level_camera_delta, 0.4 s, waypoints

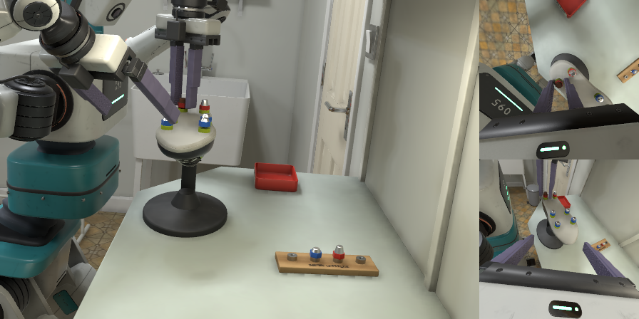R -150 201 939, 42 64 64, 87 -7 -49, 128. L -96 228 1187, 0 100 0, 83 0 -56, 28. Base. Camera 450, 2 28 96, 100 -8 0

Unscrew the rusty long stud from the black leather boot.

R500500500 L500500500500599500500 B500500500
